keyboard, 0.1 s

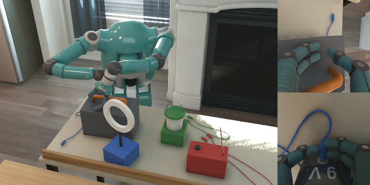R -252 1168 1555, -2 100 -7, 97 1 -23, 5, tips 0 -14 128, 12 7 131, -12 10 131. L -259 1006 1386, -49 86 -13, -84 -43 33, 13, tips 0 16 146, 12 -14 146, -12 -14 146. Base. Camera 2019, -2 56 83, 100 3 0

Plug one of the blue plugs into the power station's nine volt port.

R> a1 s3 x5 L> z15
